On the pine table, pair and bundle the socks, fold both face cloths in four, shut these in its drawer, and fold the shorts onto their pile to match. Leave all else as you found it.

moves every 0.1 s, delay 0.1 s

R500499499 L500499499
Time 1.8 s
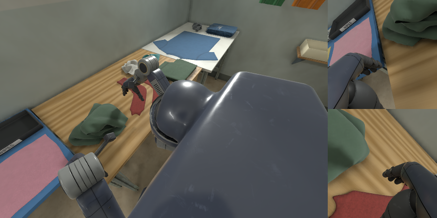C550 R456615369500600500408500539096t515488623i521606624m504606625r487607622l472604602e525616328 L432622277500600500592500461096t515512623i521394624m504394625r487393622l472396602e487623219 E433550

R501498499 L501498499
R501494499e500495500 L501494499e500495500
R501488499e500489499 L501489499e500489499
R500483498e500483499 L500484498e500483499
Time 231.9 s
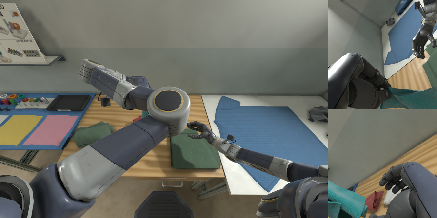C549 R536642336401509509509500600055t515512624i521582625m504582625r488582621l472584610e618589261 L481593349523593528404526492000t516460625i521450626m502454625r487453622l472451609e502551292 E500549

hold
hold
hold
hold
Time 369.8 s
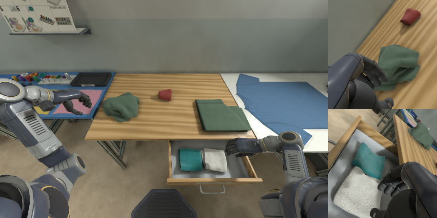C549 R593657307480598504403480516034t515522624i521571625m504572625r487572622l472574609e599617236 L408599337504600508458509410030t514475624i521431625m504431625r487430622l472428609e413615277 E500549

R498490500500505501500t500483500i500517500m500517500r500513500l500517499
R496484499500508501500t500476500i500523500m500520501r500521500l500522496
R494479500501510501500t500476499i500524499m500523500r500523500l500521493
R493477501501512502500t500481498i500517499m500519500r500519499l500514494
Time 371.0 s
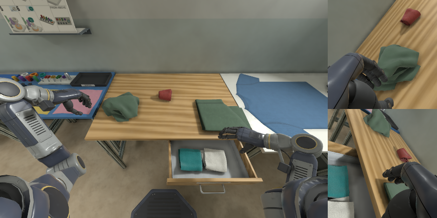C549 R581632313478596517423472558096t515488623i521605624m504606625r487607621l472604603e587624230 L408599337504600508458509410030t514475624i521431625m504431625r487430622l472428609e413615277 E500549

R475482523502513502500e477512520
R473483529502513501500e485507518
R471484532502512501500e495503516
R469484535502512502500e503499515
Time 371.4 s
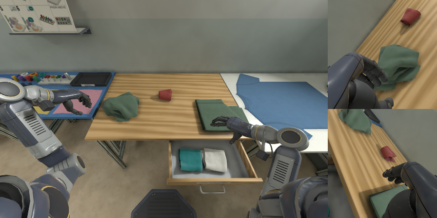C549 R569625324480595523436469571096t515488623i521605624m504606625r487607621l472604603e578629238 L408599337504600508458509409030t514475624i521431625m504431625r487430622l472428609e413615277 E500549

R469484538502513502500
R468485540503513501500
R467487540503512501500
R468488539503512501500
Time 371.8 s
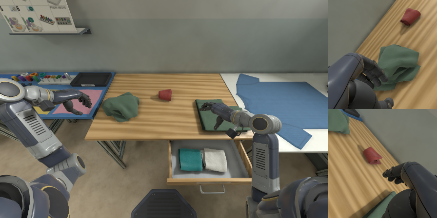C549 R555618342483594529452466581096t515488623i521605624m504606625r487607622l472604602e581628246 L408599337504600508458509410030t514475624i521431625m504431625r487430622l472428609e413615277 E500549

R470489537503512501500
R471490536502510501500
R471491535501507500500
R472491535501506500500
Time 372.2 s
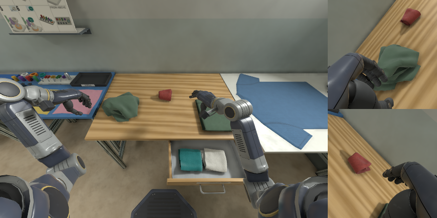C549 R541613359486593534466464587096t515488623i521605624m504606625r487607621l472604602e585623262 L408599337504600508458509410030t514475624i521431625m504431625r487430622l472428609e413615277 E500549

R473491535501506500500
R473492535501505499500e495480540
R473493535501505499500e491479539
R473494536501505500500e485479537
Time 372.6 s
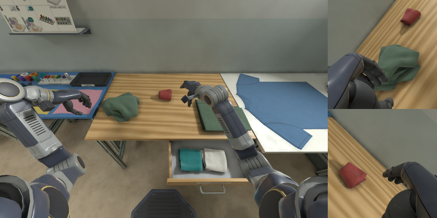C549 R529610374489593535473464589096t515488623i521605624m504606625r487607622l472604602e584615280 L408599337504600508458509410030t514475624i521431625m504431625r487430622l472428609e413615277 E500549

R473494536501505500500
R475495535501505499500
R477496533501505499500
R483497526501504500500
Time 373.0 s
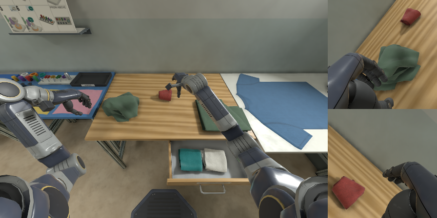C549 R516607390492593536480463591096t515488623i521605624m504606625r487607622l472604602e576606295 L409599337504600508458509409030t514475624i521431625m504431625r487430622l472428609e413615276 E500549

R490498517501503500500
R496499508
hold
hold
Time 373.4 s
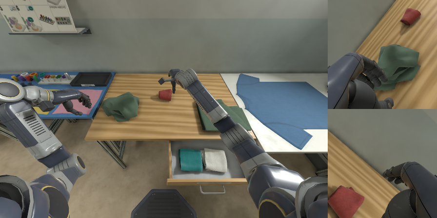C549 R512607397493593537483463591096t515488623i521605624m504606625r487607622l472604602e570601301 L409599337504600508458509410030t514475624i521431625m504431625r487430622l472428609e413615276 E500549

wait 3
R502499499
hold
R502500498
hold
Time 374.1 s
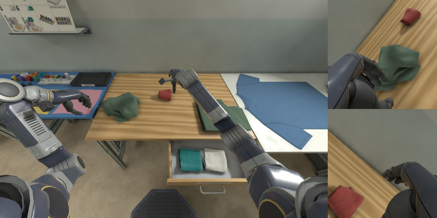C549 R512607397493593537483463591096t515488623i521605624m504606625r487607622l472604602e570601301 L409599337504600508458509410030t514475624i521431625m504431625r487430622l472428609e413615276 E500549

R501499499
hold
R500501499 L501501499
R500508499e501505502 L501507499e500508501
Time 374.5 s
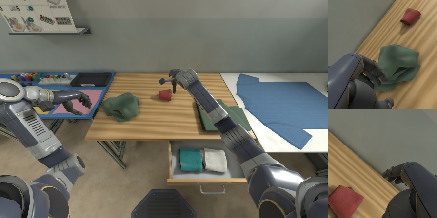C549 R513607397493593537483463591096t515488623i521605624m504606625r487607622l472604602e570602301 L408599337504600508458509410030t514475624i521431625m504431625r487430622l472428609e413615276 E500549

R501516499e501514502 L501515499e500516502
R502521499e500520501 L501522499e501521500
R501524499e499521499 L500524499e502522498
R500522499500500500500e499520500 L500521499e501521499
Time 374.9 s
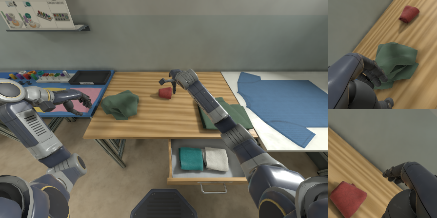C549 R513608397493593537483463591096t515488623i521605624m504606625r487607622l472604602e571603301 L409601337504600508458509410030t514475624i521431625m504431625r487430622l472428609e414617276 E500549

R501520499e499520501 L501519499e500520500
R501518499e499519501 L501519499e500519501
R501517499e499518501 L501518498e500518501
R500512499e499516503 L501513499e498515504
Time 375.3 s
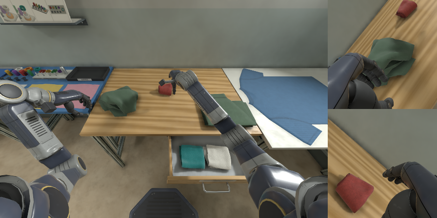C549 R513609397493593537483463591096t515488623i521605624m504606625r487607622l472604602e570603301 L408601337504600508458509410030t514475624i521431625m504431625r487430622l472428609e414617276 E500549

Re499509503 Le497508504
R501500499
hold
R501500498 L501500498
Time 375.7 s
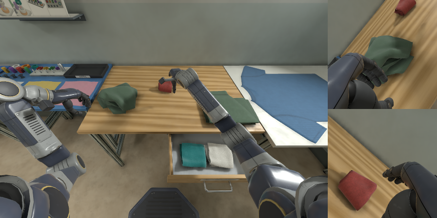C549 R513607397493593537483463591096t515488623i521605624m504606625r487607622l472604602e570601302 L409599337504600508458509410030t514475624i521431625m504431625r487430622l472428609e413615277 E500549

hold
B501501500
B505509500
B511521499
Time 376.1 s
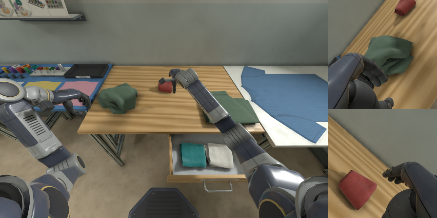C549 R512607397493593537483463591096t515488623i521605624m504606625r487607622l472604602e570601302 L409599337504600508458509410030t514475624i521431625m504431625r487430622l472428609e413615277 E500549

B516529498
B517529498
B512519499
hold
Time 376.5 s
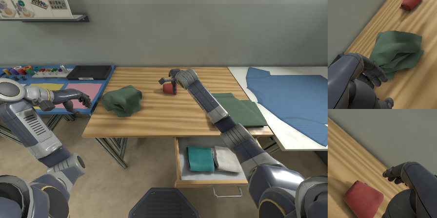C549 R513607397494593536483463591096t515488623i521605624m504606625r487607622l472604602e571601301 L409600337504600508458509409030t514475624i521431625m504431625r487430622l472428609e414615276 E500549

hold
hold
hold
hold
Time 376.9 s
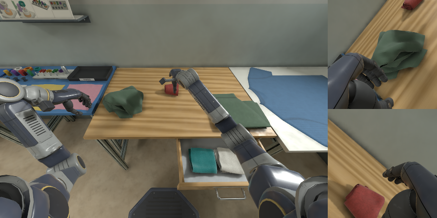C549 R513606397493593537483462591096t515488623i521605624m504606625r487607622l472604602e570601302 L409598337503600509458509410030t514475624i521431625m504431625r487430622l472428609e412615277 E500549

hold
hold
hold
hold
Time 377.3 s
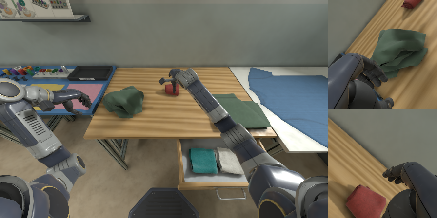C549 R513607397493593536483463591096t515488623i521605624m504606625r487607622l472604602e571601301 L409599337504600508458509410030t514475624i521431625m504431625r487430622l472428609e413615276 E500549

hold
R500501506498500500500
R499503514495500499500
R499506523491500498500
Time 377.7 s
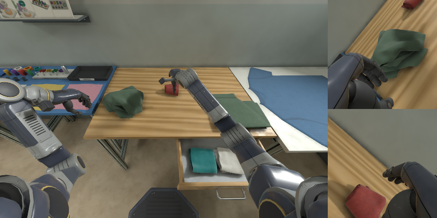C549 R512607399494594534483465592096t515488623i521605624m504606625r487607622l472604602e568598304 L409599337504600508458509410030t514475624i521431625m504431625r487430622l472428609e413615277 E500549

R499510529489500498500
R499512525488500498500
R499514517488500498500
R500516509492500499500
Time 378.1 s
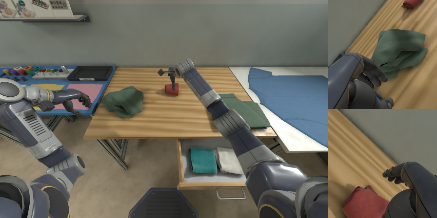C549 R512612408497598519482481596096t515488623i521605624m504606625r487607622l472604602e561588310 L409599337504600508458509409030t514475624i521431625m504431625r487430622l472428609e413615277 E500549

R500518504497500500500
R501520502498501500500
R501521501498501500500
R501519501498500500500
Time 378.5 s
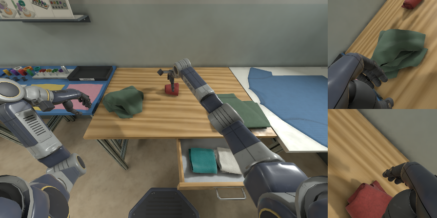C549 R511620411498599510482490598096t515488623i521605624m504606625r487607622l472604602e555585312 L409599337504600508458509410030t514475624i521431625m504431625r487430622l472428609e413615277 E500549

R501516500
R501513499
R501513499500500499500
R501511500
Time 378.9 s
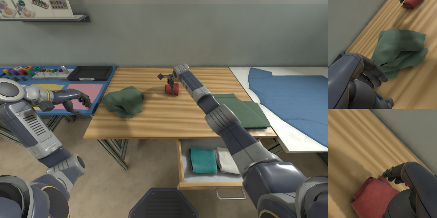C549 R512628412498600508482492598096t515488623i521605624m504606625r487607622l472604602e553586312 L409599337504600508458509410030t514475624i521431625m504431625r487430622l472428609e413615277 E500549

R501509499499500500500
R501506499
R501503499
hold
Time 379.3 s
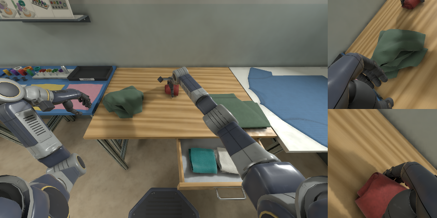C549 R511633412499600507482493598096t515488623i521605624m504606625r487607622l472604602e551586312 L409599337504600508458509410030t514475624i521431625m504431625r487430622l472428609e413615277 E500549

hold
hold
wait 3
R501498498
hold
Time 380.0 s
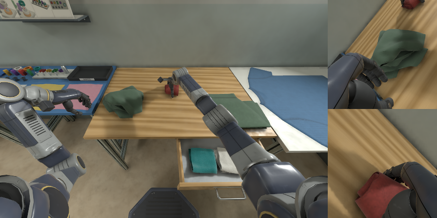C549 R512633412499600507482493598096t515488623i521605624m504606625r487607622l472604602e551586312 L409599337504600508458509410030t514475624i521431625m504431625r487430622l472428609e413615277 E500549

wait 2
Rt500513502i500492501m500492500r500491500l500494503
Rt500517502i500488501m500488500r500488500l500491505
Ri500487501m500489500r500488500l500490505
Rt500510500i500489500m500488500r500488500l500489503
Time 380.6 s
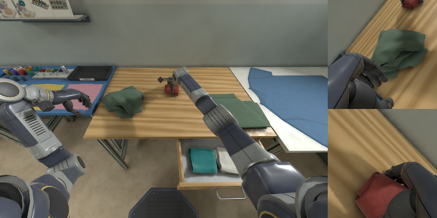C549 R512633412499600507482493598085t515498625i521597626m504599625r487599622l472597606e551586312 L409599337504600508458509410030t514475624i521431625m504431625r487430622l472428609e413615277 E500549

R501500498t500509500i500489500m500488500r500488500l500489502
R501500498499500500500t500510500i500490500m500488500r500488500l500488501
Rt500509500i500489500m500488500r500488500l500489500
Rt500508500i500490500m500489500r500490500l500495500
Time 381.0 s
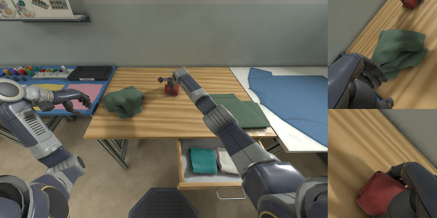C549 R512633412499600506482494598059t515510625i521584626m504584626r487584622l472583609e551586312 L409599337504600508458509410030t514475624i521431625m504431625r487430622l472428609e413615277 E500549

R500500498t500507500i500495500m500495500r500495500l500496500
Rt500502500i500496500m500496500r500497500
R501500498499500500500t500504500
Rt501512498i500492499m500495499r500493500l500494500
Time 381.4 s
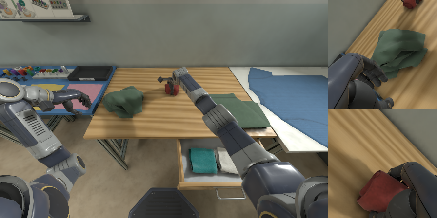C549 R511633412499600506482494598043t515517625i521575626m504576626r487575622l472576609e551586312 L409599337504600508458509410030t514475624i521431625m504431625r487430622l472428609e413615277 E500549

Rt502524494i500487497m500492498r500493500l500494500
R501501498t502522494i500487497m500491498r500493500l500493500
Rt500510497i500493498m500494499r500494500l500495500
R501500499499500500500t499500500i500497500m500497500r500495500l500495500
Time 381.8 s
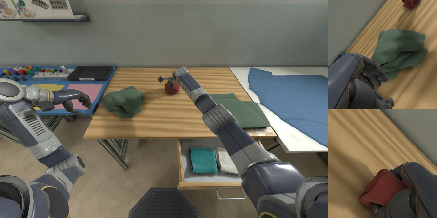C549 R512633412499600505482495598016t517535621i521565624m504568624r487567622l472569609e550585312 L409599337504600508458509410030t514475624i521431625m504431625r487430622l472428609e413615277 E500549

Rt499496502i500499501r500496500
R501500498t499496502m500499501
R501501498r500497500l500498500
Rt500499500r500497500l500497500
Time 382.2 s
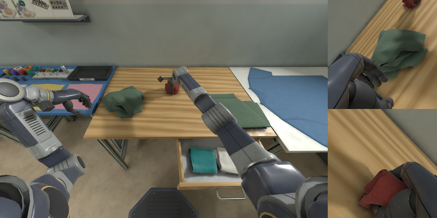C549 R512633412499600504482496598020t516530623i521565625m504567624r487564622l472565609e550585312 L409599337504600508458509410030t514475624i521431625m504431625r487430622l472428609e413615277 E500549

R501501498499500500500t500499500m500498500r500497500
hold
Rm500499500
Rt500499500
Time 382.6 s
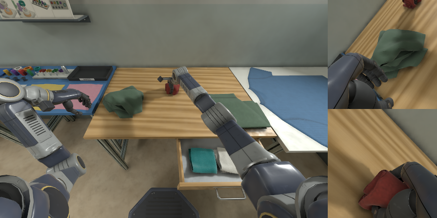C549 R512634412499600504482496598022t515528624i521564625m504565625r487561622l472562609e549584313 L409599337504600508458509410030t514475624i521431625m504431625r487430622l472428609e413615277 E500549

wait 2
R501495497500500500500i500500501
R501487497t500500501
R501477497501500500500
R501470496
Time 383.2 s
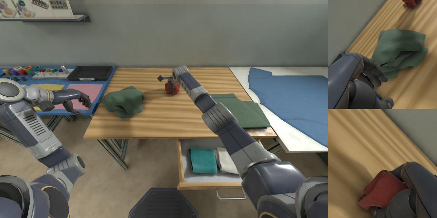C549 R512631412499600503482497598024t515526624i521565626m504565625r487560622l472562609e550584313 L409599337504600508458509410030t514475624i521431625m504431625r487430622l472428609e413615276 E500549

R502470494501500500500t500502500i500498500m500499501r500498500l501498500e510494501
R502471491502500501500i500498499e513497502
R503474487502499501500m500498500
R505477484t500502500r500498499l500498500
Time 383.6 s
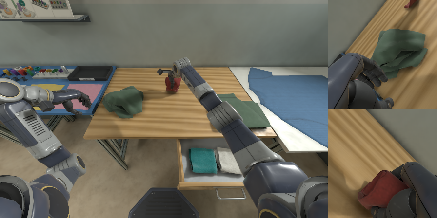C549 R512619410499600506482494598023t515527625i521564626m504565626r487559622l473561609e555583313 L409599337504600508458509410030t514475624i521431625m504431625r487430622l472428609e413615277 E500549

R508478479501499500500i500499500
R510480474502498500500
R512483471
R513486470501499501500t500502499m500499500
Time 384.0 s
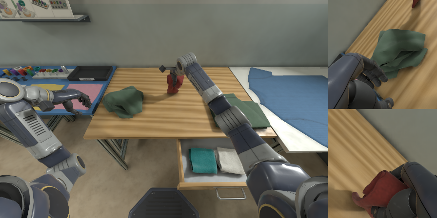C549 R515608399498600509480491597021t516527625i521563625m504563625r487558621l473559609e566589309 L409599337504600508458509410030t514475624i521431625m504431625r487430622l472428609e413615277 E500549

R511490475i500498500
R507494483500499500500
R503498491
hold
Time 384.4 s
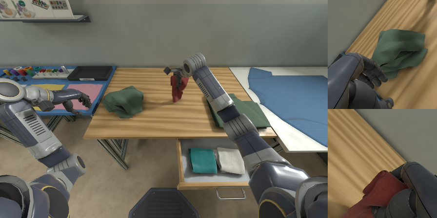C549 R519604391498599511479489597020t516528624i521562626m504563625r487558621l473559609e571593307 L409599337504600508458509410030t514475624i521431625m504431625r487430622l472428609e413615277 E500549

R501500499
hold
hold
hold
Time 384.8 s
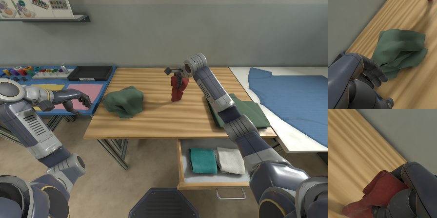C549 R519605390498599510479490597020t516528624i521562626m504563625r487558621l473559609e571593306 L409599337504600508458509410030t514475624i521431625m504431625r487430622l472428609e413615277 E500549

hold
hold
hold
hold
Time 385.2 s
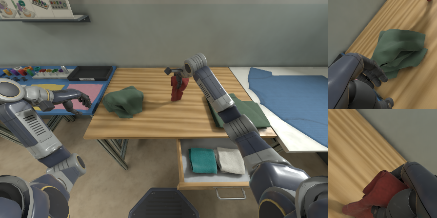C549 R519605390498599510479490597020t516528624i521562626m504563625r487558621l473559609e571593306 L409599337504600508458509410030t514475624i521431625m504431625r487430622l472428609e413615277 E500549

hold
hold
hold
hold
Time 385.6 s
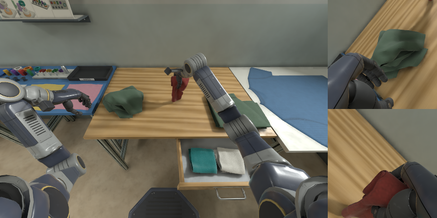C549 R519605390498599510479490597020t516528624i521562626m504563625r487558621l473559609e571593306 L409599337504600508458509410030t514475624i521431625m504431625r487430622l472428609e413615277 E500549

hold
hold
R500497499e502496501 L501498499
R500493499e502492501 L501493499e500494500
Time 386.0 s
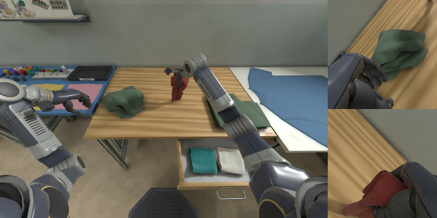C549 R519605390498599510479490597020t516528624i521562626m504563625r487558621l473559609e571592306 L409599337504600508458509409030t514475624i521431625m504431625r487430622l472428609e413615277 E500549

R501488499e500487500 L501487499e500488500
R501483499e500483500 L500483499e501483500
R501478498e500479501 L500479499e500480501
R501473499e499477502 L501474499e498477503
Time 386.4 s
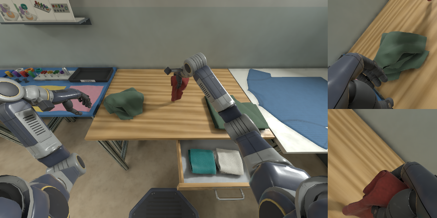C549 R519604390498599510479490597020t516528624i521562626m504563625r487558621l473559609e572592306 L408599337504600508458509410030t514475624i521431625m504431625r487430622l472428609e413615277 E500549

R501474499e499478502 L501474499e498477503
R500479499e499479501 L501478499e500479501
R500480499e500480500 L501480499e501480500
R501480499e499480500 L501479498e501480500
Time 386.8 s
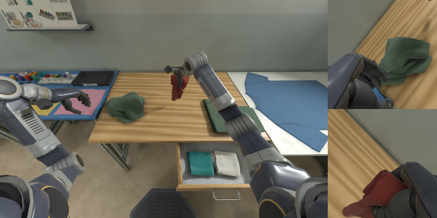C549 R519603390498599510479490597020t516528624i521562626m504563625r487558621l473559609e572591307 L409597337504600508458509409030t514475624i521431625m504431625r487430622l472428609e412614278 E500549

R501479499e499480500 L501479498e500479500
R501478498e500479500 L501479499e500479501
R501480498e500480500 L500480499e500480500
R501480499e499480500 L500480499e500480500
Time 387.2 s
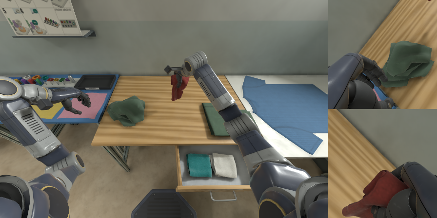C549 R519603390498599510479490597020t516528624i521562626m504563625r487558621l473559609e572592307 L409597337504600508458509409030t514475624i521431625m504431625r487430622l472428609e412614278 E500549

R500480499e499479500 L501479499e500480500
R500479499e500479500 L501479499e501480500
R501479499e500479500 L501479499e501480501
R501479499e499480500 L501479499e500480501
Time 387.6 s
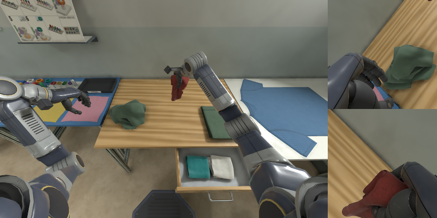C549 R519603390498599510479490597020t516528624i521562626m504563625r487558621l473559609e572592307 L409598337504600508458509409030t514475624i521431625m504431625r487430622l472428609e412614277 E500549

R501479499e499480501 L501479499e500480501
R501480499e499480500 L500480498e500481500
R501481499e500480500 L500481498e501481499
R501484498e500482499 L501484499e502482498
